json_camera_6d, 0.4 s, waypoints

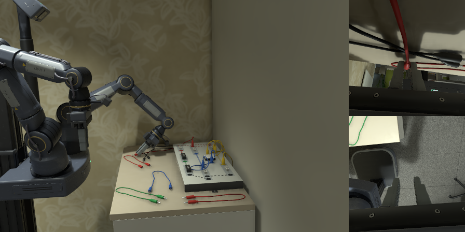R -298 97 1103, 3 98 20, 8 19 -98, 25. L -192 199 1810, -69 72 -11, 34 18 -92, 11. Base. Camera 1371, -3 -98 -20
{"right": {"position": [-0.298, 0.097, 1.103], "rotation": [0.996, -0.050, 0.076, 0.084, 0.193, -0.978], "gripper": 0.025}, "left": {"position": [-0.192, 0.199, 1.810], "rotation": [0.641, 0.671, 0.373, 0.345, 0.183, -0.921], "gripper": 0.011}, "base": [0.000, 0.000, 0.000]}

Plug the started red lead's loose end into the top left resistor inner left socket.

{"right": {"position": [-0.298, 0.097, 1.103], "rotation": [0.996, -0.051, 0.075, 0.084, 0.194, -0.977], "gripper": 0.025}, "left": {"position": [-0.148, 0.077, 1.788], "rotation": [0.795, 0.389, 0.466, 0.433, 0.175, -0.884], "gripper": 0.000}, "base": [0.000, 0.000, 0.000]}
